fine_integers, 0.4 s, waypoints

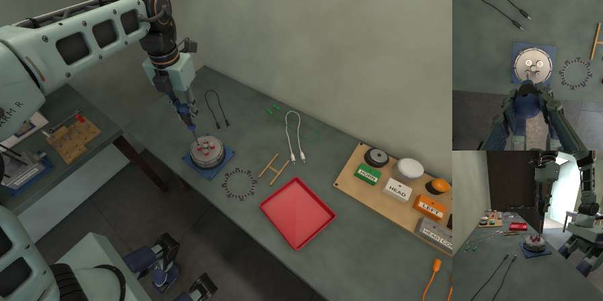R 518 131 252, 1 0 -100, 38 -93 0, 31. Base. Camera 316 -253 689, 35 41 -84, 66 -75 -9
51822,13135,25164,30814,6010,138,3073,0,0,0

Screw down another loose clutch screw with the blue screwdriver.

51846,13347,24756,30129,-8696,170,2267,-2,-1,-2
